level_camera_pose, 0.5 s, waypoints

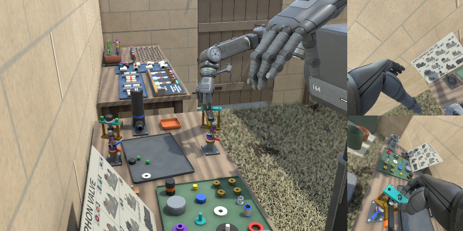R 126 475 1151, 4 100 -1, -32 0 -95, 18, tips 12 24 104, 20 54 105, 5 54 105, -9 36 47, -18 35 42. L 154 132 430, 0 100 0, 96 0 29, 81, tips 13 10 103, 18 -89 104, 3 -90 105, -11 -90 102, -24 -88 86. Base. Camera 1522, -1 40 91, 100 3 0
R531619538504600499468500405018t500500500i500500500m500500500r500500500l500500500 L538533357500600500596500529081t500500500i500500500m500500500r500500500l500500500 B500500500

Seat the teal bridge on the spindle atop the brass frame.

R532623538504600499468500405002t501512497i499494498m500494498r500499500 L539533357500600500596500529081
